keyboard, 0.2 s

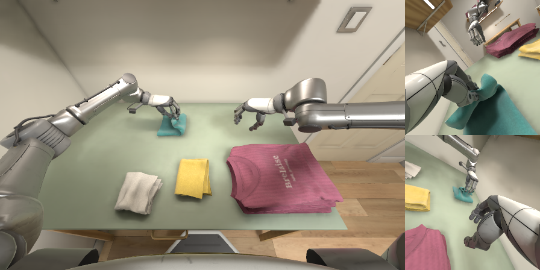R 174 410 414, -14 98 10, -81 -18 56, 45, tips 14 20 134, 24 82 135, 6 82 135, -11 83 132. L -141 490 551, 44 90 1, -90 44 -2, 1, tips 17 -40 135, 26 -57 137, 5 -59 136, -11 -52 131. Base. Head 0 49. Camera 1328, 0 76 66, 100 0 0

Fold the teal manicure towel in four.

L> a15 f8 l3 x1
